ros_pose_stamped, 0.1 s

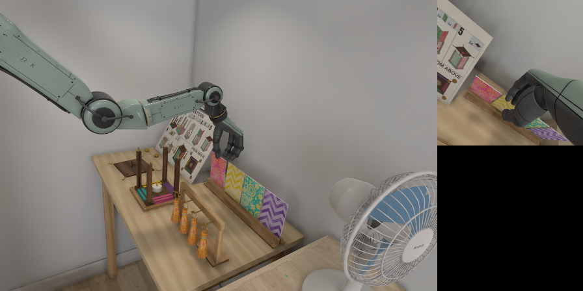R 804 74 211, -11 -3 -99, 99 12 -11, 21, tips 19 36 148, 27 76 150, 5 77 150, -16 78 146. Base. Camera 299 -779 660, 45 80 -39, 89 -45 10
pose: {position: {x: 0.8037, y: 0.0740, z: 0.2106}, orientation: {x: -0.662, y: -0.748, z: 0.045, w: 0.031}}
gripper: {position: 0.0210}
thumb: {thumb_x: 0.0195, thumb_y: 0.0364, thumb_z: 0.1483}
index: {index_x: 0.0271, index_y: 0.0760, index_z: 0.1498}
middle: {middle_x: 0.0054, middle_y: 0.0770, middle_z: 0.1497}
ring: {ring_x: -0.0160, ring_y: 0.0776, ring_z: 0.1455}
base: {forward: 0.0000, left: 0.0000, turn_left: 0.000}

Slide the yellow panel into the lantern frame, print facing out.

pose: {position: {x: 0.8314, y: 0.0607, z: 0.1994}, orientation: {x: -0.662, y: -0.748, z: 0.039, w: 0.029}}
gripper: {position: 0.0213}
thumb: {thumb_x: 0.0196, thumb_y: 0.0364, thumb_z: 0.1485}
index: {index_x: 0.0271, index_y: 0.0764, index_z: 0.1498}
middle: {middle_x: 0.0060, middle_y: 0.0768, middle_z: 0.1496}
ring: {ring_x: -0.0161, ring_y: 0.0775, ring_z: 0.1455}
